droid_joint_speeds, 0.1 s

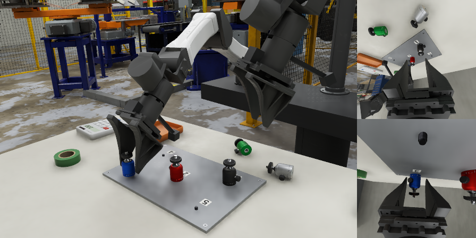R joints 21 67 47 17 97 7, 690 -78 28, 75 15 -65, -19 98 0, 47. L joints 24 25 86 39 90 0, 484 108 133, 45 -21 -87, 41 91 -1, 44. Camera 973 473 354, -57 -75 -34, -78 62 -5

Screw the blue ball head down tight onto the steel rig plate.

[-0.37, 0.05, -0.26, 0.32, -1.69, -1.38, 0.38, 0.00, 0.00, 0.00, 0.00, 0.00, 0.00, 0.42]
